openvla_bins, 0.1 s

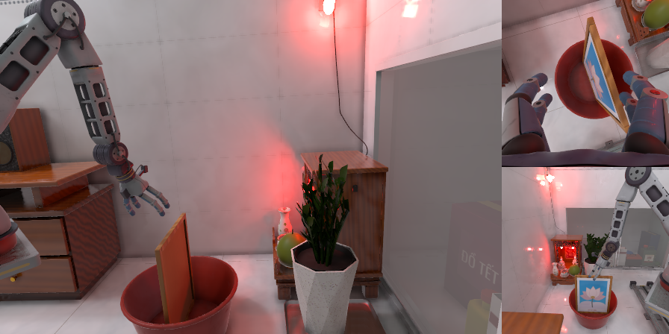R -366 151 1057, 27 77 58, 93 -5 -37, 113, tips 18 -65 147, 18 65 147, -18 65 147, -18 -65 147. Base. Camera 862, -6 -97 -22

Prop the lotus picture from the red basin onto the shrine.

132 127 126 124 132 122 197 128 129 128 128 125 128 128 125 128 128 131 128 128 128 128
